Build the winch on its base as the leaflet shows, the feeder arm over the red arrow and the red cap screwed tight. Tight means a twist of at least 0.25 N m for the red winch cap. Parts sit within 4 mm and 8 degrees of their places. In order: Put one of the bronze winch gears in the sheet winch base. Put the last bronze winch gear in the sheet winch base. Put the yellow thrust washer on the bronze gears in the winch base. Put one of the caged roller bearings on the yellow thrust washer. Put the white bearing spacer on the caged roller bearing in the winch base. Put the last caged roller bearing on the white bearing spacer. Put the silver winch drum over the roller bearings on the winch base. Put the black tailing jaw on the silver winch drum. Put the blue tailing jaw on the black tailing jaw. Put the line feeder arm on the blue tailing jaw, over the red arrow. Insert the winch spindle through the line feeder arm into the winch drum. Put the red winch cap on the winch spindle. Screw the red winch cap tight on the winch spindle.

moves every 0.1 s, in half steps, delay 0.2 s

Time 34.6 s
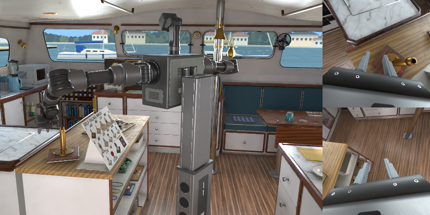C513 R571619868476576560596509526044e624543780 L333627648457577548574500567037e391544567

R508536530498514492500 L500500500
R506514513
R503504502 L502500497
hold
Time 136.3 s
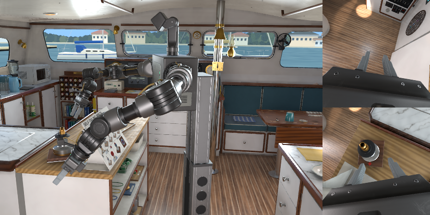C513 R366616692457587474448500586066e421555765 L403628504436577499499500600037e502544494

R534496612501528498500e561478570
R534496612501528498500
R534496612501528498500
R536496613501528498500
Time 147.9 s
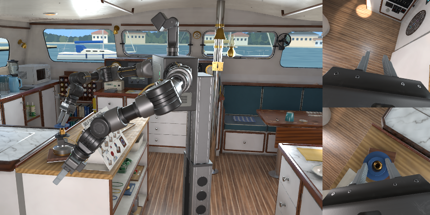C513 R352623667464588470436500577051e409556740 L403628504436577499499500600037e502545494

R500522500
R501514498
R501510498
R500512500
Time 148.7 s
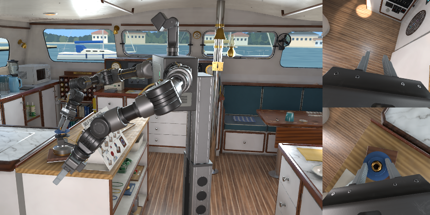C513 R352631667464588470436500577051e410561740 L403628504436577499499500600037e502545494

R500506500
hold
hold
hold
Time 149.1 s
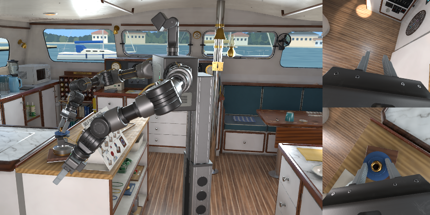C513 R352633667463588470436500577051e410562739 L403627504436577499499500600037e502545494

R500502500500500500515
hold
hold
hold
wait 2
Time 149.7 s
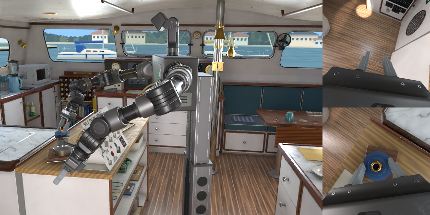C513 R352633667463588470436500577066e410563740 L403628504436577499499500600037e502545494

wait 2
R513476514e501480519
R524452530500502500500
R532446560500508500500
R536458586500514500500
R537472607500520500500
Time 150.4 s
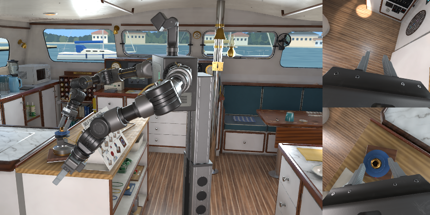C513 R354628670463588470436500577066e411559744 L403628504436577499499500600037e502545494

R536482613500522500500
R534488617500522500500
R533488614500522500500
R533486614500524500500
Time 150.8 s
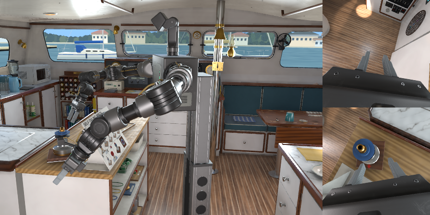C513 R362622690459588475447499585066e418556761 L403627504436577499499500600037e502545494

R536486613500522500494
R536488613500522500500
R536488613500522500500
R533488614500522500500
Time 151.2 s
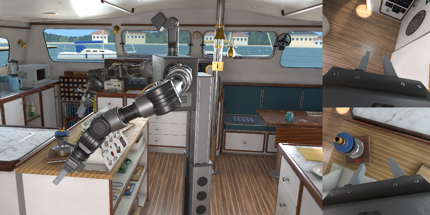C513 R368619713455587482461499592066e430553778 L403628504436577499499500600037e502545494

R533488614500522500500
R534486612500522500500
R536486613500522500500
R536486613500522500500
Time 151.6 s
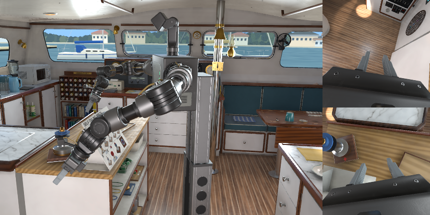C513 R375617737452587489476499597060e446549792 L403627504436577499499500600037e502545494

R535486615500522500500
R533486614500522500500
R536488613500522500500
R534486612500522500500
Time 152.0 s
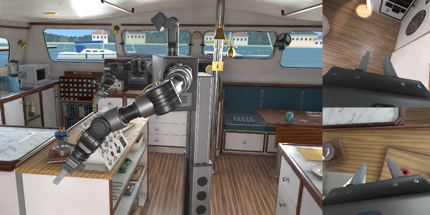C513 R383614760451587496491500600060e463544802 L403627504436577499499500600037e502545494

R536486613500524500500
R536486613500524500500
R536488613502522501500
R536488613501522503500e559484509
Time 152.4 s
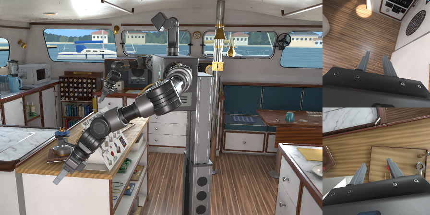C513 R390611783451587504507500600060e478539807 L403628504436577499499500600037e502545494

R537488612499522502500e554488506
R536494613500522500500e542490504
R534508608500520500500e531492502
R530536592502514501500
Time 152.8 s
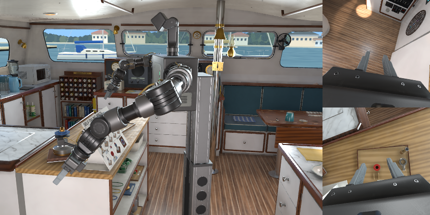C513 R397608807451587511523500597060e490535809 L403628504436577499499500600037e502545494

R523558576502510501500
R516578556
R513586542500502500500
R512592535
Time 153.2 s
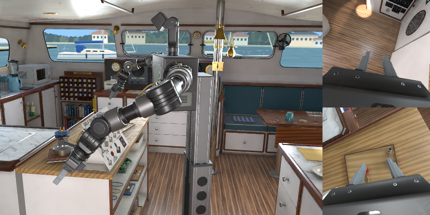C513 R404615826453587517534500594060e494534809 L403627504436577499499500600037e502545494

R511590532
R511590529
R511586529
R509568524
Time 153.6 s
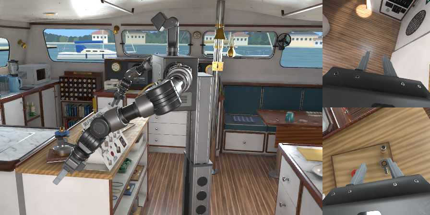C513 R406633835453587517535500594060e488537808 L403627504436577499499500600037e502544494

R506550517
R502530508
R500522500
R501516498
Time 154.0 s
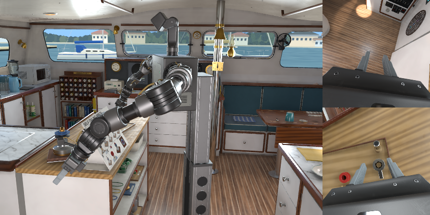C513 R408647840453587517535500594060e481542807 L403627504436577499499500600037e502544494

R501514498
hold
hold
R500500500
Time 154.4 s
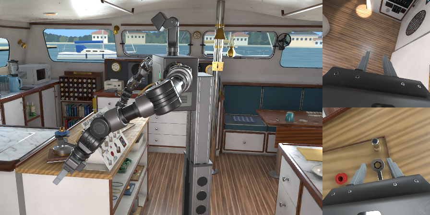C513 R408651840453587517535500594060e478545807 L403628504436577499499500600037e502544494

hold
R500502500
R500518500
R498534499
R497542501
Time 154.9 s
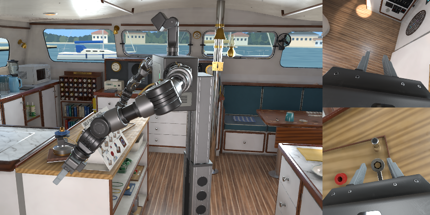C513 R408652840453587517535500594060e478545807 L403628504436577499499500600037e502544494

R499540502
R500532500
R501522498
R501512498
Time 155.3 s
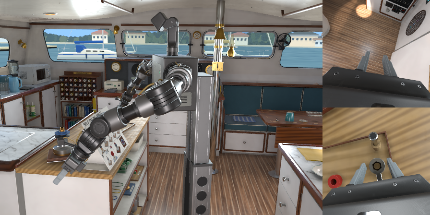C513 R407660840453587517535500594060e473550805 L403628504436577499499500600037e502544494

R500506500
hold
R500502500
hold
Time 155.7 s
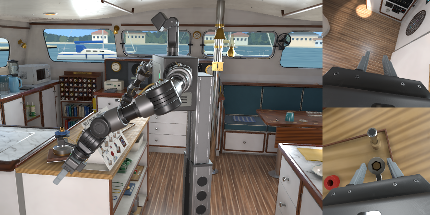C513 R408662840453587517535500594060e471552804 L403627504436577499499500600037e502544494

R500500500500500500472
hold
hold
hold
hold
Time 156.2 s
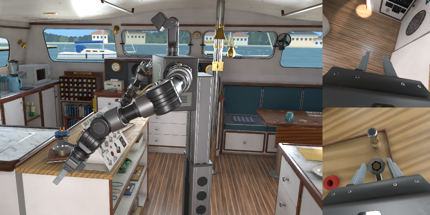C513 R408663840453587517535500594051e471552804 L403627504436577499499500600037e502544494

hold
R500494500
R500482500
R500468500
R500454500
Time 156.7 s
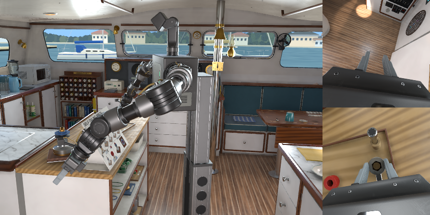C513 R408662840453587517535500594042e471552804 L403628504436577499499500600037e502545494

R503454499
R501466498
R500482500
hold
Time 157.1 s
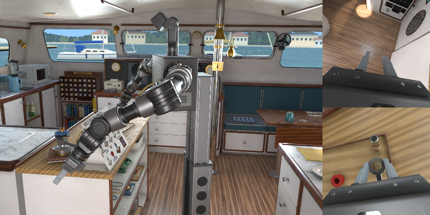C513 R407655840453587517535500594042e476547806 L403627504436577499499500600037e502544494

R500498500
hold
hold
R500466496
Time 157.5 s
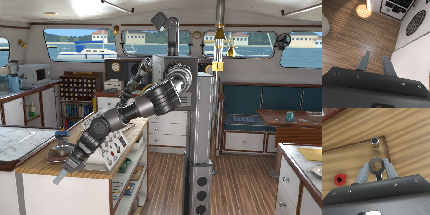C513 R407653840453587517535500594042e477546806 L403627504436577499499500600037e502544494

R497434489500498500500
R491412467500496500500
R481414441500492500500e549472508 Le502500501
R472434412500488500500
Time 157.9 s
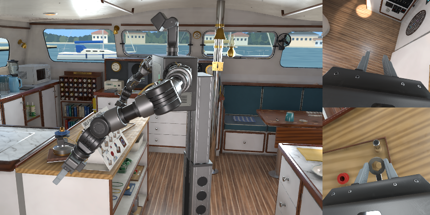C513 R407647839453587517534500594042e481542807 L403627504436577499499500600037e502544494

R464460395500486500500
R462478387498486499500
R460484386498486499500
R462486383500486500500
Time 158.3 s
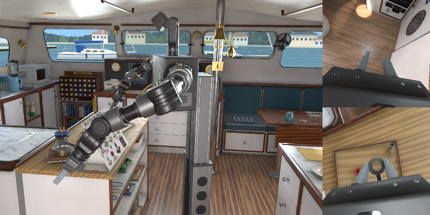C513 R402633823452586514527500596042e487538808 L403627504436577499499500600037e502545494

R462484383500486500500
R465484385500486500500
R462484383500484500500
R462484383500484500500
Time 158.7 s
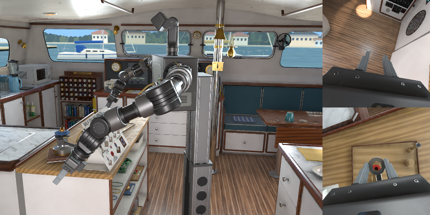C513 R394630800451587509518500598042e482540808 L403627504436577499499500600037e502545494

R461484385498486499500
R463484386498486499500
R464486384500486500500e422514471
R465486385500486500500e419510464
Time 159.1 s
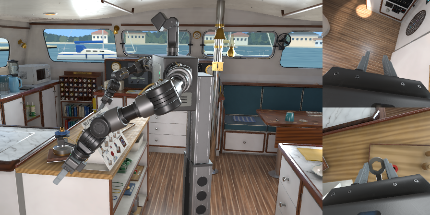C513 R387627776450587504508500600042e470543805 L403627504436577499499500600037e502545494

R463482386500486500500e416508461
R464484384500486500500e414510452
R464484384500486500500
R464484384500486500500
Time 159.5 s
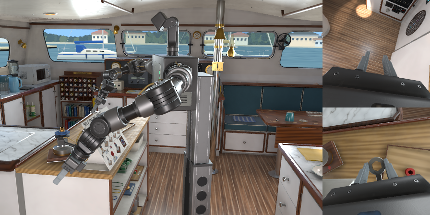C513 R379624753450587499497500600042e454546798 L403628504436577499499500600037e502544494

R464486387500486500500
R465484385500486500500
R465484385500484500500
R464484387500486500500e429496419
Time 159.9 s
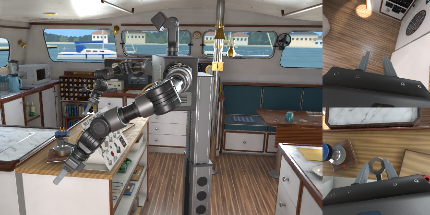C513 R371621729450587494487500599042e436548785 L403628504436577499499500600037e502544494

R464484387500486500500e433490417
R465484385500486500500
R467484386500486500500
R466486388500488500500
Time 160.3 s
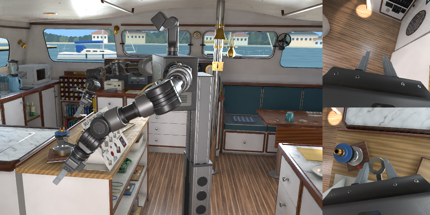C513 R364618705451587489477500597042e421548768 L403628504436577499499500600037e502544494

R466492395499492502500
R468498400499496502500
R472506412
R481516438
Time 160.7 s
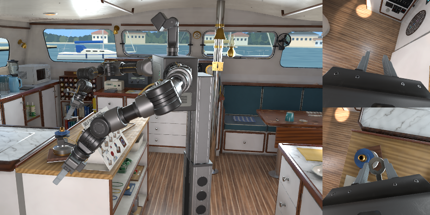C513 R357616682453587485469500595042e411547749 L403628504436577499499500600037e502545494

R490526466
R497526489
R501520498
R501514503
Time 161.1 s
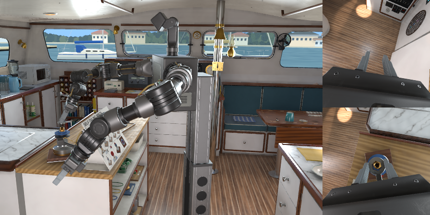C513 R352619668452587485469500595042e407550735 L403628504436577499499500600037e502545494

R502512501
R502508501
hold
hold
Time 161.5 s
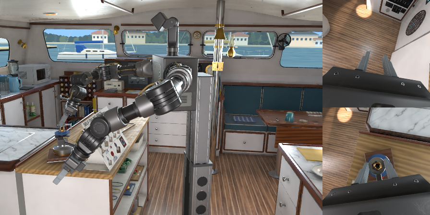C513 R352623668452586484469500595042e407552735 L403627504436577499499500600037e502545494

hold
hold
hold
R500504500
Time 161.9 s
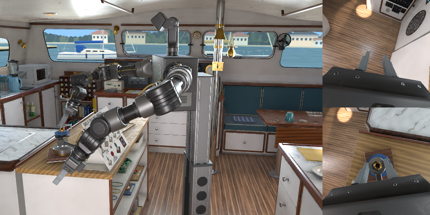C513 R352623668452586484469500595042e407552735 L403628504436577499499500600037e502545494

R500512500
R500516500
R502516501
R502514501
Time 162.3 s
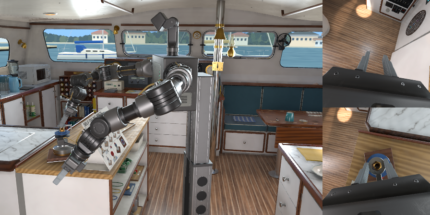C513 R352625668452587485469500595042e407553735 L403628504436577499499500600037e502545494

R502510501
R500508500
R500508500
R502510501
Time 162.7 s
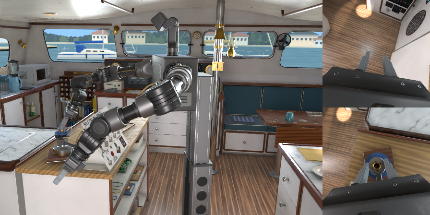C513 R352628668452587484469500595042e408555735 L403628504436577499499500600037e502545494

R502510501
R500510500
R500506500
R502504501
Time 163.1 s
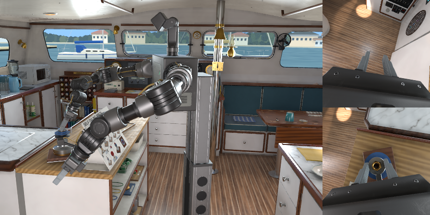C513 R352630668452586484469500595042e408556735 L403628504436577499499500600037e502545494

hold
hold
R500506500501500498517
hold
hold
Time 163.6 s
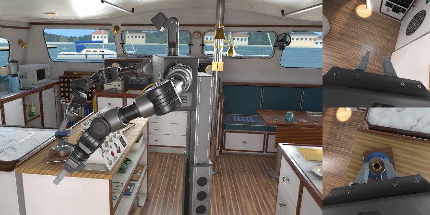C513 R352630668452586484469500595042e408557735 L403628504436577499499500600037e502545494

hold
R500498500
hold
hold
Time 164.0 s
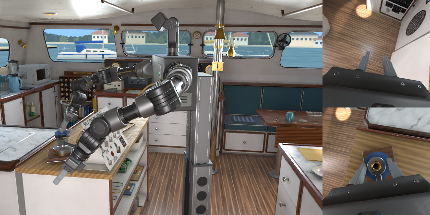C513 R352631668453587485469500595059e408557734 L403628504436577499499500600037e502545494

hold
hold
R515474511500502500500
R529452526
